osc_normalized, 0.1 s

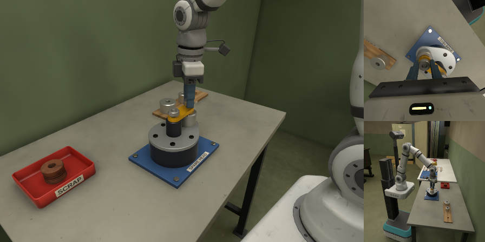R 486 -1 157, 1 -1 -100, -85 52 -1, 29. Base. Camera 73 395 432, 64 -57 -52, -66 -75 2

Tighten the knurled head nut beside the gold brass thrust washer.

[0.003, 0.001, -0.001, -0.001, 0.005, -0.212, 0.19, 0.000, 0.000, 0.000]
